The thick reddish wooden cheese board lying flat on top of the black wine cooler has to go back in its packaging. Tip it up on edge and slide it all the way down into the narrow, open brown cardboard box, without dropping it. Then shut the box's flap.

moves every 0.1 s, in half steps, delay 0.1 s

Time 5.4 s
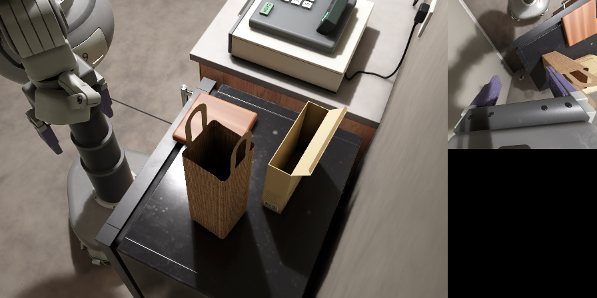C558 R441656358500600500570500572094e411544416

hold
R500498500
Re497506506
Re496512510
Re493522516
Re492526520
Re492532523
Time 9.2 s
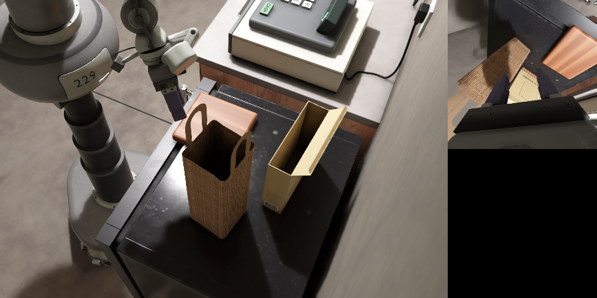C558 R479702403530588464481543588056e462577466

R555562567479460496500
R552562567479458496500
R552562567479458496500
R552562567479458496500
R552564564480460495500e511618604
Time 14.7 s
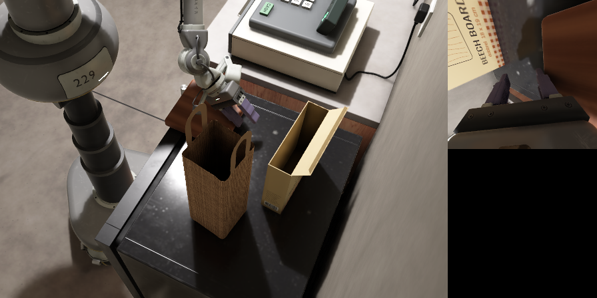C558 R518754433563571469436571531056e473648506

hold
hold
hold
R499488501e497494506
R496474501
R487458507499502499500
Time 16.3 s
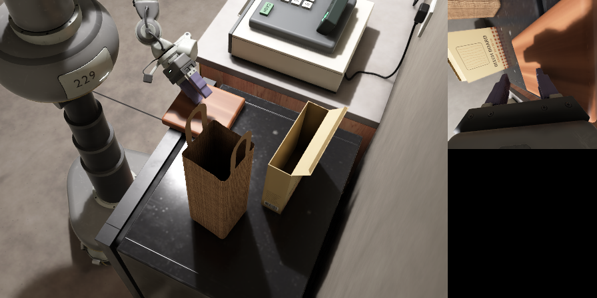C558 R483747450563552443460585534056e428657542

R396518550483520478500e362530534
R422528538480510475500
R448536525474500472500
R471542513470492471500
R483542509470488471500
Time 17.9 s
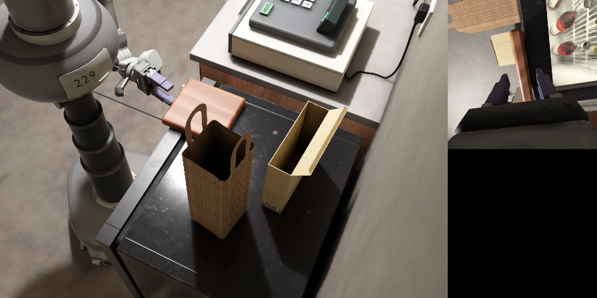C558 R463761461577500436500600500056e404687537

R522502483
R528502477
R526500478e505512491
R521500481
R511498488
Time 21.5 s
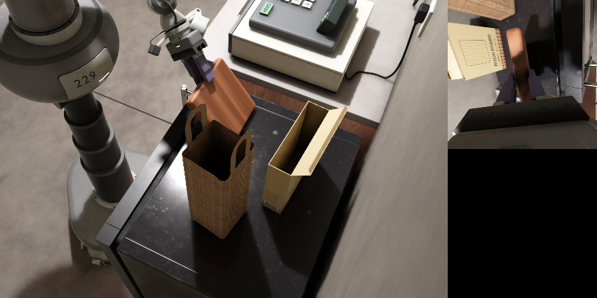C558 R492726445541578452428560535028e457608518

R563442475519498535500
R563438472519498535500
R566430469519498535500
R571420463518500534500
R574410457518500531500
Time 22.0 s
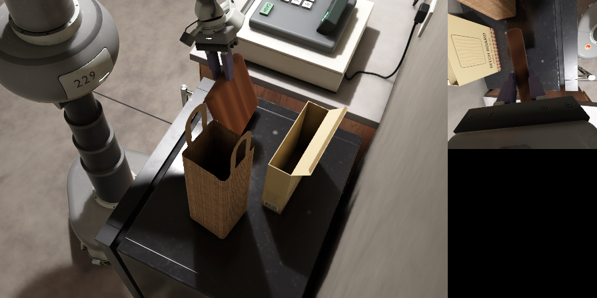C558 R504714439514592465414529542028e464583480

R573402453516502527500
R568398452516502524500
R564394453512502517500
R561392453509502511500
R557390452506502506500
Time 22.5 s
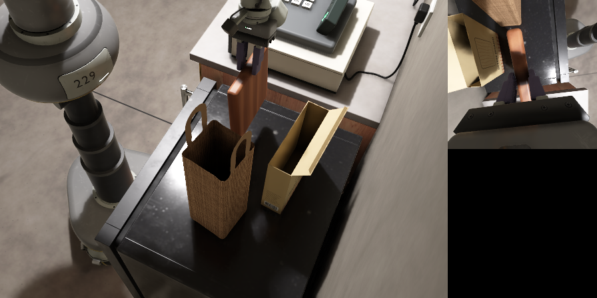C558 R519693427493597476411505546028e462578457

R553390448504504504500e497498472
R553394440501504501500e504504473
R555402431500504503500
R562420421499504501500
R568440412500504500500
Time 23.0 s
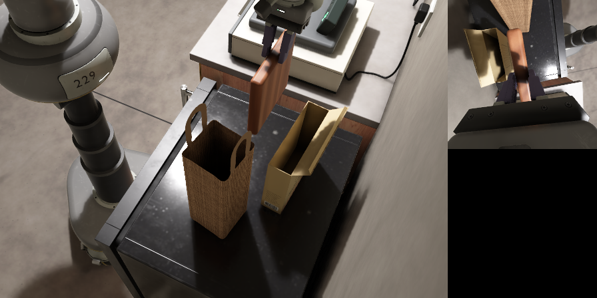C558 R530670415488597479413500548028e464580449

R570464404499504499500
R567482407
R554494424499502499500
R539498448
R519496474
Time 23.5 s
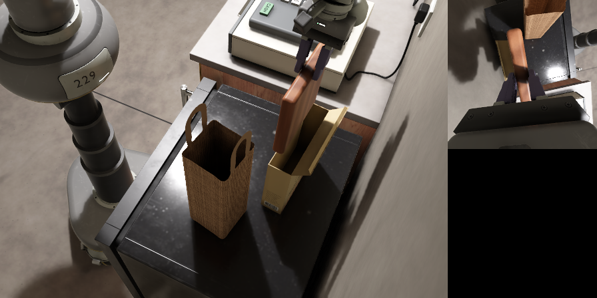C558 R544665395487597480414499551028e474599437

R507494490
R500494500499500499500
R499494501
hold
hold
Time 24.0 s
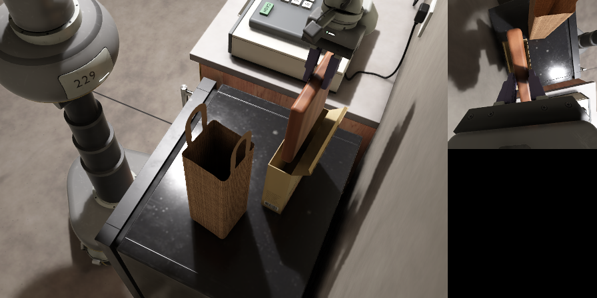C558 R546665393487597479414500551028e474601436

hold
hold
R497492503
hold
hold
R497494500
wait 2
R497506500499500501500
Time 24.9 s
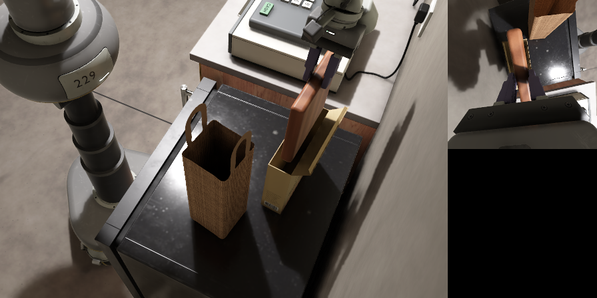C558 R546665393488597479414500551028e474601436

R497524500
R499554499
R500578500500500503500
R499596501
R497604503
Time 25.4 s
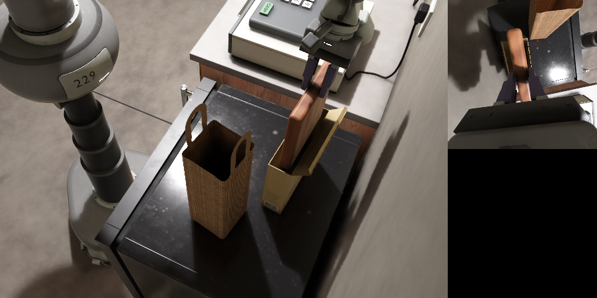C558 R546676393487597479414499551028e476606436

R497608503
R496608501
R497604500
R497598500
R499576501
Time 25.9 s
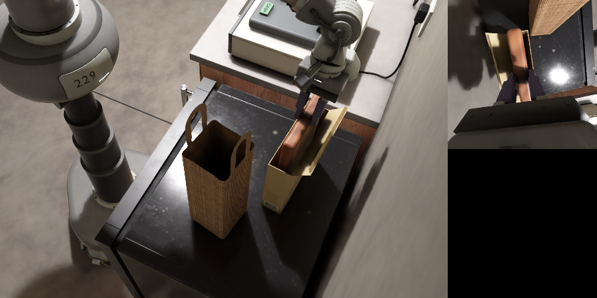C558 R546700393486597479414499551028e480617435

R497550503
R499522501
hold
hold
hold
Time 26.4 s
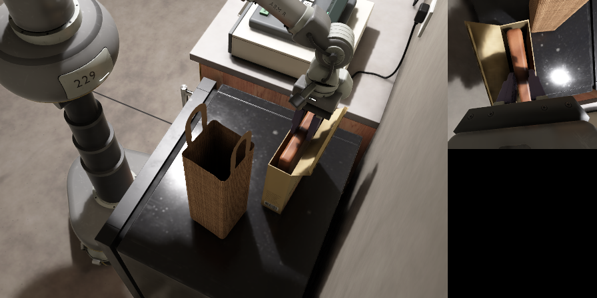C558 R546710393486597479414499551028e481622434

R497504500
R497514500
R497526500
R499530501
R499530501
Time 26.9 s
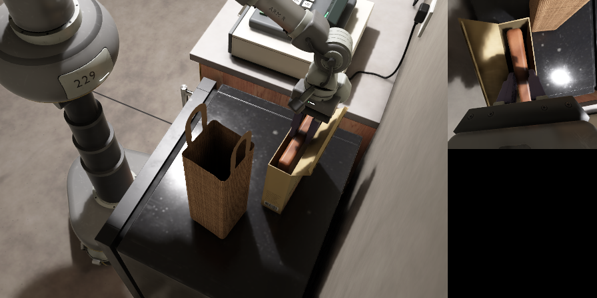C558 R546715393486597479414499551028e481625434

R499526501
R499514501
hold
hold
hold
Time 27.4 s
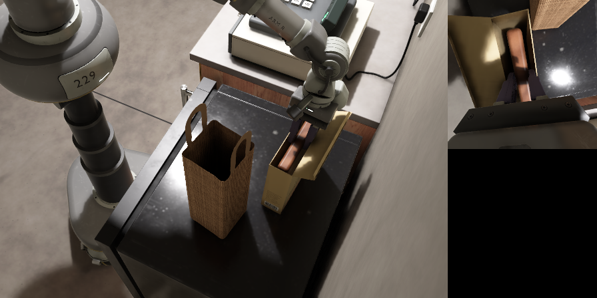C558 R546719393486597479414499551028e481628433

R499498501500500500510
R499498501500500500503
hold
R499498501
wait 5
R500488503
R502474507
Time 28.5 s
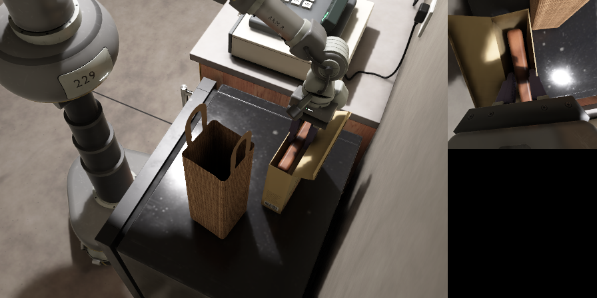C558 R546719393486597479414499551030e481628434

R506450511
R507430515
R510418518
R510416518
R509432514
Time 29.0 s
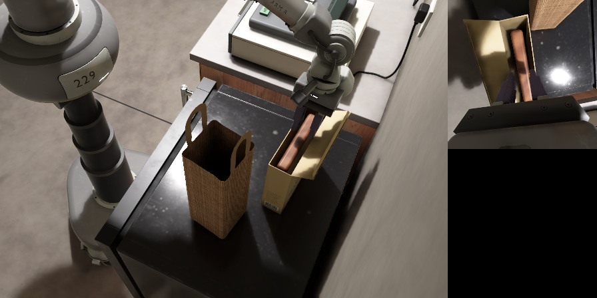C558 R547706396486597479414499551031e481620436

R506452511e499482513
R503476506
hold
hold
hold
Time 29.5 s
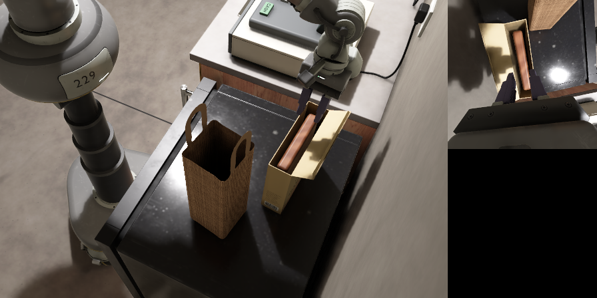C558 R549698397486597479414499551031e480617437

hold
hold
R500500494503500497540
R503500486507500496540
R505502469514500491540
R509504456521500487540
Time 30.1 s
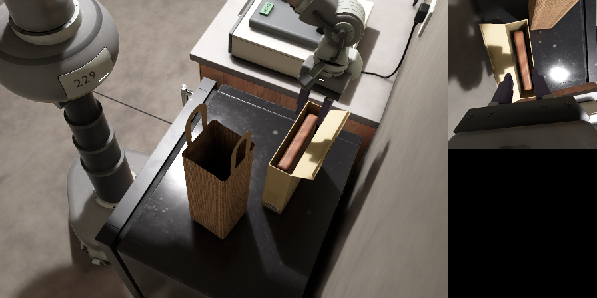C558 R549698395488598482414499551063e480618435

R512506445525500483531
R512506445525500483500
R509504453520500485500
R505502469514500491500
R504500484508500494500
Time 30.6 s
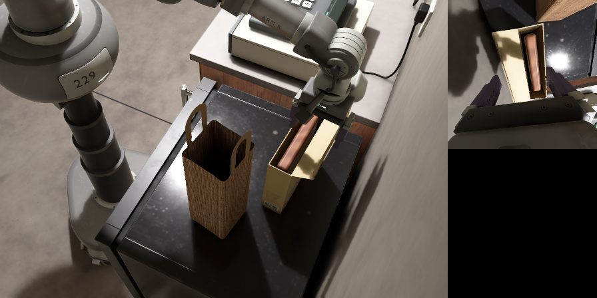C558 R551700385498600498414500551094e477624423

hold
hold
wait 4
R500500500
hold
hold
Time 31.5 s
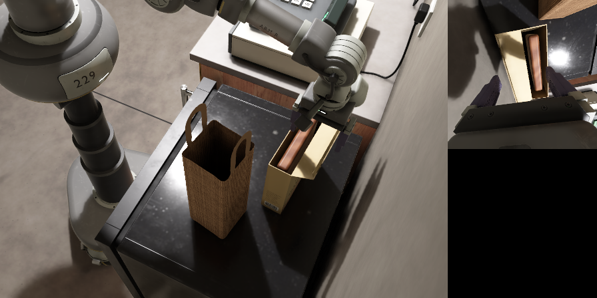C558 R552700384500600500414500551094e476627421

hold
R500514500
R503530500
R503548500
R500558500
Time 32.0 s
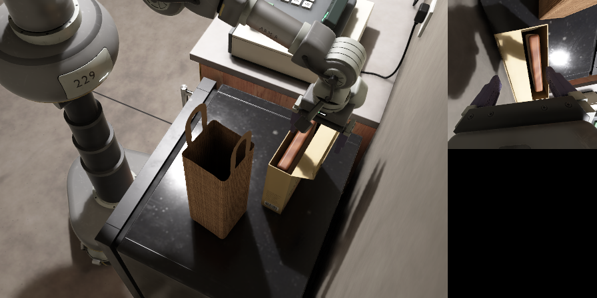C558 R552703384500600500414500551094e477632420

R496550501
R490536504
R486508509
R482484513
R478466515
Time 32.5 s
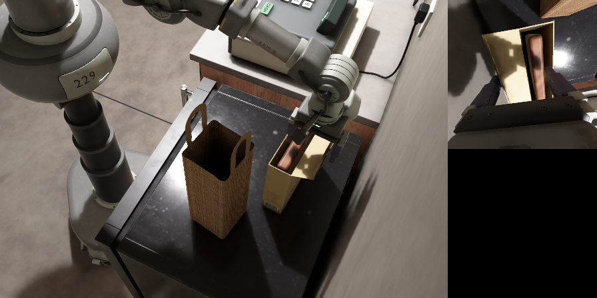C558 R551711385500600500414500551094e477629421

R472462518
R468464519
R464468521
R462474522
R458480523
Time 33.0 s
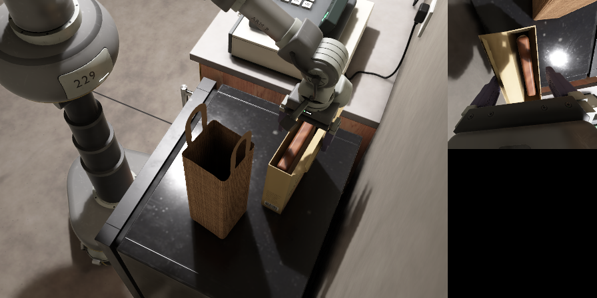C558 R545704388500600500414500551094e474614423

R457492525
R455502526
R457516525
R462526522
R469536518
